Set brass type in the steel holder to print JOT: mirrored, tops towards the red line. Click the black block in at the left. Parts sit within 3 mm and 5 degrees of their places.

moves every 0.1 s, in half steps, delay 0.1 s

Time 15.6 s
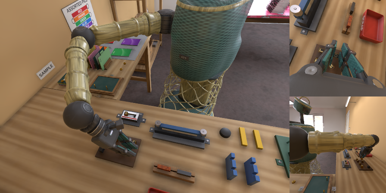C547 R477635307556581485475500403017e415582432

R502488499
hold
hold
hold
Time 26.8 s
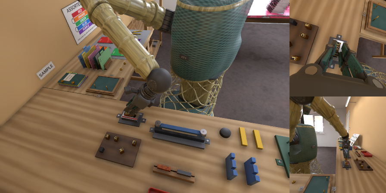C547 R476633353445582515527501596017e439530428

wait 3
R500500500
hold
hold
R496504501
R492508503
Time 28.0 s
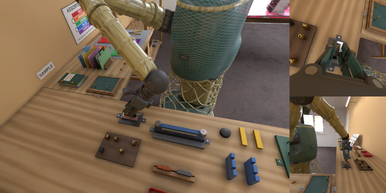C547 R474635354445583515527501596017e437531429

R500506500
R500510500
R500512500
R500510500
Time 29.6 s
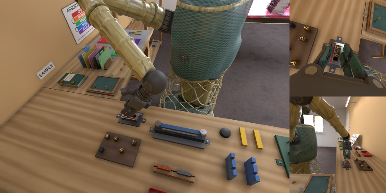C547 R472633352446583515528501596028e437531429

R446476418501500502500
R438488407e510524466
R437494405e511530460
R438502409500500503500e516532457
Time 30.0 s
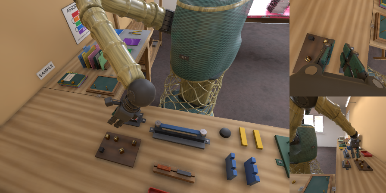C547 R460628334446582516528500596028e439533425

R443508413e517534456
R451514424500498503500e517534458
R460518440e514532465
R474522460
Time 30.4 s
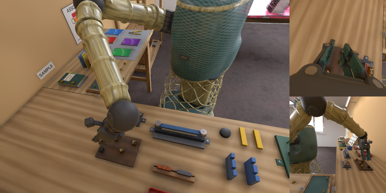C547 R448630316445582517529499596028e442540415

R485522476
R493516490
R499510498
hold
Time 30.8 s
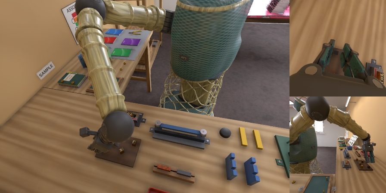C547 R445634312445582516528500596028e444545411

hold
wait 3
R497508502500498500497
R492516506500496500500
R493522505500496500494
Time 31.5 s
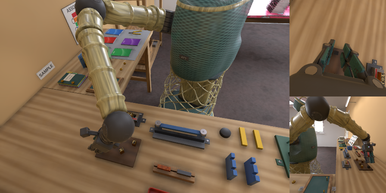C547 R445635312444582516527500596028e443545411

R497522502
R500518500
R500510500500500500497
R500504500
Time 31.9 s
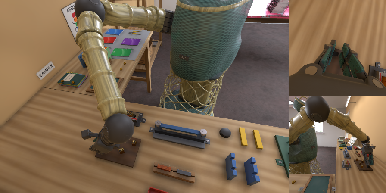C547 R444639313444582515526500597022e442547411

R500502500500500500497
R502502499
R502502499500500500493
hold
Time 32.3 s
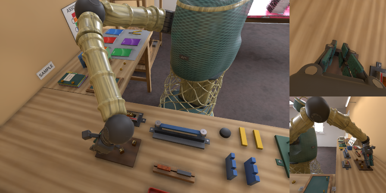C547 R444640313444581515526500597018e442548411

hold
R501498502
R501492502
R500482500
R500472500
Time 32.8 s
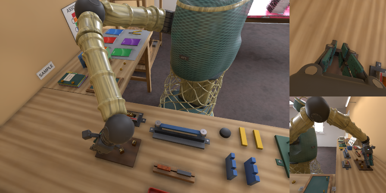C547 R444639313444582515526500597017e442547411

R500470500
R500474500
R500484500
R500490500
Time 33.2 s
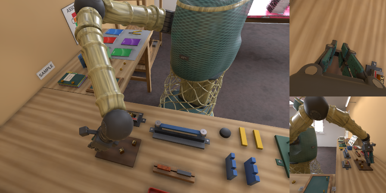C547 R444634313444582515526500597017e443544413

hold
hold
hold
R506494505
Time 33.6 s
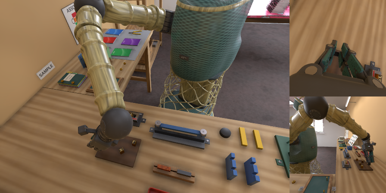C547 R444632313444582515526500597017e443544413

R512486513
R524482530
R538482546
R555486564
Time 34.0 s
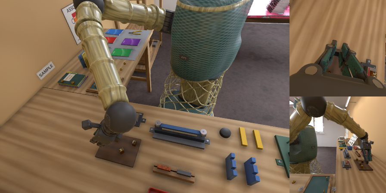C547 R448630317444581514526500597017e442541415

R567490577e489470533
R572494584502502499500
R573498585
R571504582
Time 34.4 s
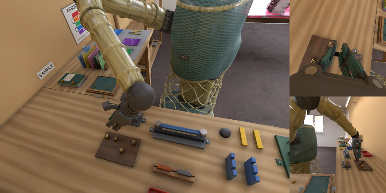C547 R462628334444581514525501597017e440534422

R566508578
R556512568e497492512
R546518553
R528526529
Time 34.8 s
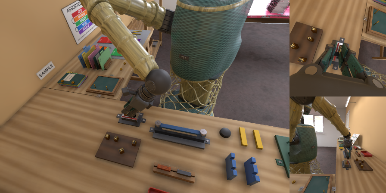C547 R475630350444581514526501597017e440529427

R511528509
R504520502
R501510502
hold
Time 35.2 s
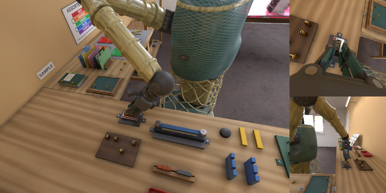C547 R477635353444582515526500597017e440531425

hold
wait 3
R499502498
R497504500498498501500
R498504501
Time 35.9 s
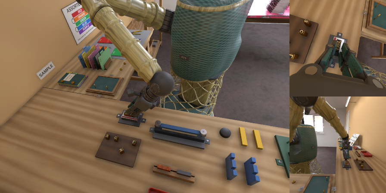C547 R477635353444582515526500597017e440531425

R501504502500500500490
R500508500
R500512500
R500516500
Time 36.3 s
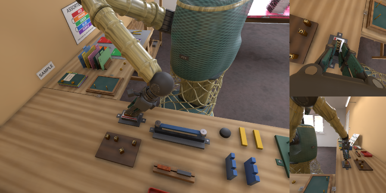C547 R477636353444581515526500597017e440531425

R500520500
R500522500
hold
hold
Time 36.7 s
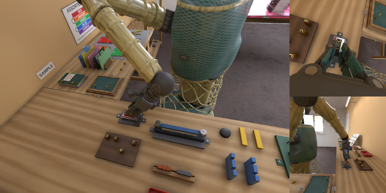C547 R478636353444581514526501597017e440531425

hold
R497512500
R500504500
R500498500
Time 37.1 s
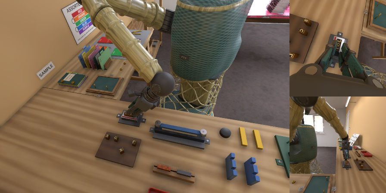C547 R478636353444581514526501597017e440531425

R502492499
R502490499
R501492502
hold
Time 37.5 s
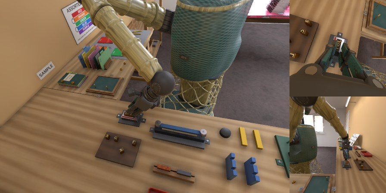C547 R478634353444582515526500597017e441530425

R500498500
hold
hold
hold
R498502501499500496500
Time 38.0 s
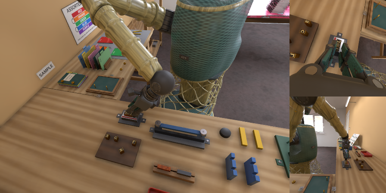C547 R478634353444582515526500597017e441530426

R496504501499500491500
R493504500497500490500
R493504500497500490500
R497502502499502491500
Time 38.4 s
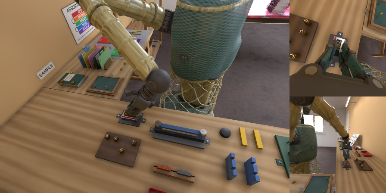C547 R477635353449585514526500597017e438531428

R498502501
R500502500500500497500
R500500500
hold
